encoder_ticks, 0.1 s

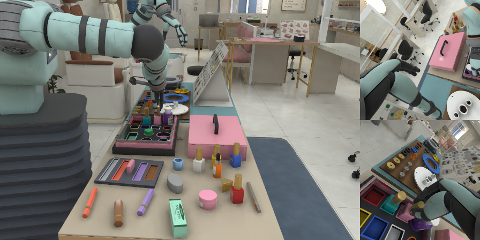R joints 86 30 -95 95 76 -38 41, 430 75 76, -6 1 -100, 42 91 -2, 11, tips 12 28 105, 17 51 106, 3 53 105. L joints 54 37 -3 102 112 -133 44, 516 205 309, 0 0 -100, -71 71 0, 81, tips 13 10 103, 18 -89 104, 3 -90 105. Torso joints 291. Base. Camera 268 -1072 466, 20 91 -35, 98 -21 2
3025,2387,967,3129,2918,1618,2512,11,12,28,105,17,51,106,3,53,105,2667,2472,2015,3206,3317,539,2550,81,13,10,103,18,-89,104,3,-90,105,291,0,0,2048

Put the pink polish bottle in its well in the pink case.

3018,2381,965,3122,2911,1621,2511,11,12,27,105,17,51,106,3,53,105,2667,2472,2015,3207,3317,539,2550,81,13,10,103,18,-89,104,3,-90,105,291,0,0,2048
